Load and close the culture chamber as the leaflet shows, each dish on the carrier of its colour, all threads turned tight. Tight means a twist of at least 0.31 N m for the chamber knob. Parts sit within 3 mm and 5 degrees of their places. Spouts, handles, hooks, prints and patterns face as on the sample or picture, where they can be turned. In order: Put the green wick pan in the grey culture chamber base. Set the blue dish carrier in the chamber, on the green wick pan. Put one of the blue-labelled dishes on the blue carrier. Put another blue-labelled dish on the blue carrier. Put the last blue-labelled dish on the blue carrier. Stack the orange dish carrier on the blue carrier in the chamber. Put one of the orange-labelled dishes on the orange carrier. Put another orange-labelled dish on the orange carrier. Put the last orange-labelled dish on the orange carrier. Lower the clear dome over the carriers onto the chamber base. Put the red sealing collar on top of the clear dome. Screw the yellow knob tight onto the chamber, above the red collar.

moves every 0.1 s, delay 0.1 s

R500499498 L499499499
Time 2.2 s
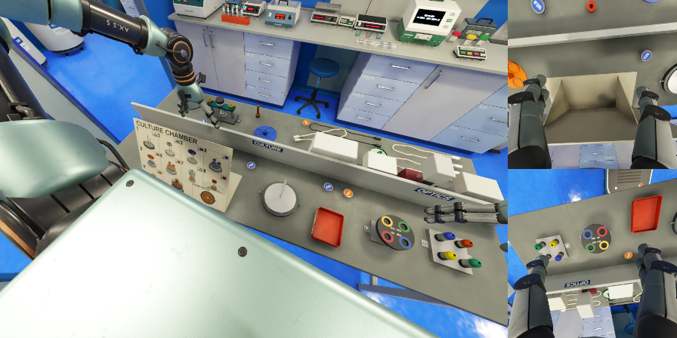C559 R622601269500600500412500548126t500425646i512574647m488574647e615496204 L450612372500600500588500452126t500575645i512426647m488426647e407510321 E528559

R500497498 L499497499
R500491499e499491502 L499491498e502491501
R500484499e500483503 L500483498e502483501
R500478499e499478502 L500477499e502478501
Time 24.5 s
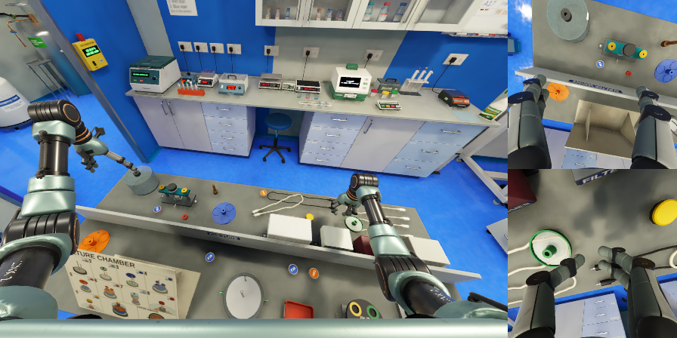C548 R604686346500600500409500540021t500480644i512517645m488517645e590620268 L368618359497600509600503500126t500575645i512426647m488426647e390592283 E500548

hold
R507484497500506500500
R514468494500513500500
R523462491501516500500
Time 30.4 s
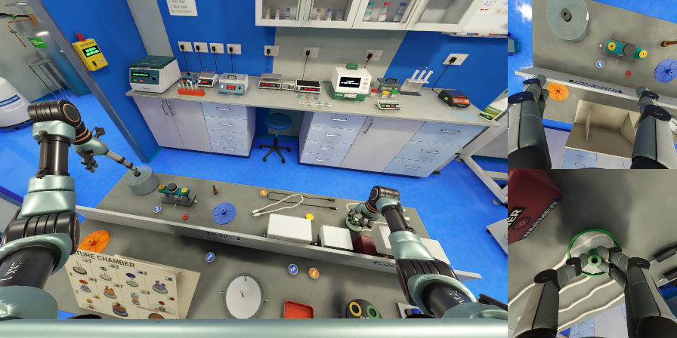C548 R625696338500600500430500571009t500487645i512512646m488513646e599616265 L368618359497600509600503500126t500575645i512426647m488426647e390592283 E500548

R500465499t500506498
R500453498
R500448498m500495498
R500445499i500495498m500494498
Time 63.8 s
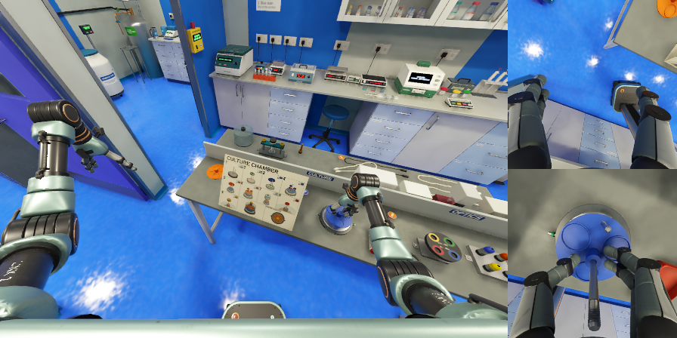C548 R603684344500600500600500501035t500473646i512525646m488525647e591620266 L368618359497600509600503500126t500575645i512426647m488426647e390592283 E500548

hold
R500498499
R500487499
R501473498
R501463498
R500458498t500498500i500502500m500502500
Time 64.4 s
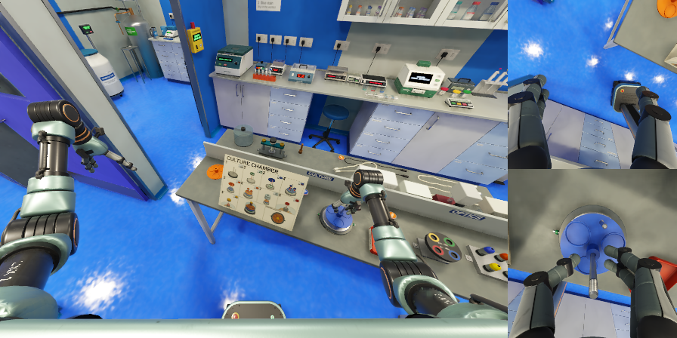C548 R603676344500600500600500501035t500473646i512525646m488525647e592620265 L368618359497600509600503500126t500575645i512426647m488426647e390592283 E500548

R500460499t500493500i500507500m500507500
R500464499
R501468499
R501474499
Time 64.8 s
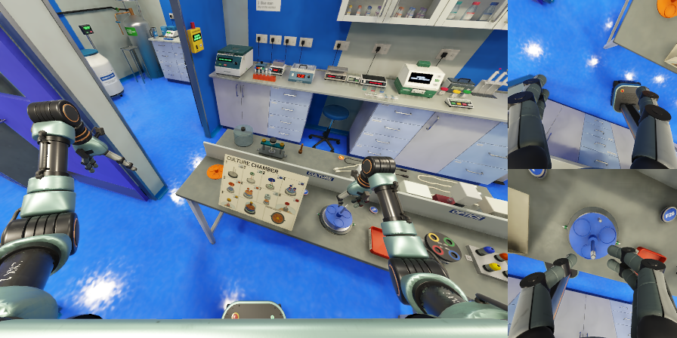C548 R603659344501600500600499501046t500468646i512531646m488531647e596617266 L368618359497600509600503500126t500575645i512426647m488426647e390592283 E500548

R500485499
hold
hold
hold
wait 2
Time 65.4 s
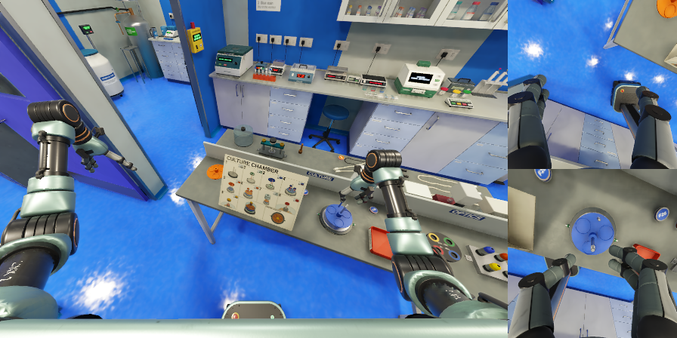C548 R603654344500600500600500501048t500467646i512532646m488532647e598616267 L368618359497600509600503500126t500575645i512426647m488426647e390592283 E500548

B504499504
B511498512
B521496522
B531495530
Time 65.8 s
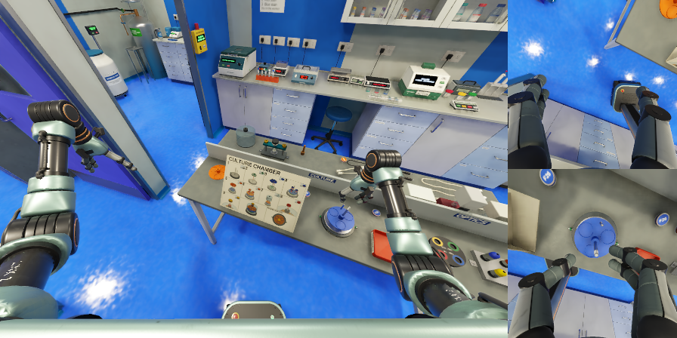C548 R603654345500600500600500501048t500467646i512532646m488532647e598616267 L368618360497600509600503500126t500575645i512426647m488426647e390592285 E500548

B540493539
B547492547
B550492551
B555492556
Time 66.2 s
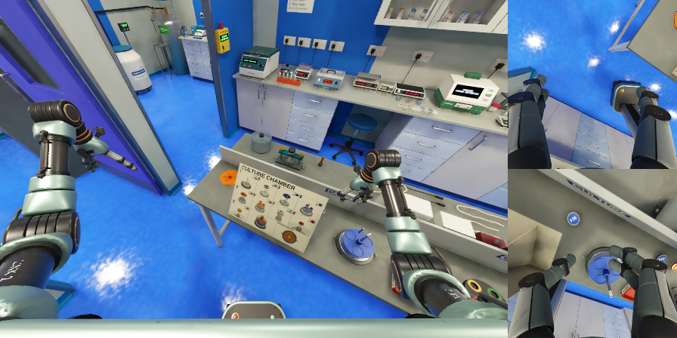C548 R603655345500600500600500501048t500467646i512532646m488532647e597616263 L368619359497600509600503500126t500575645i512426647m488426647e390592283 E500548

B556492557
B555492557
B555492557
B551492552
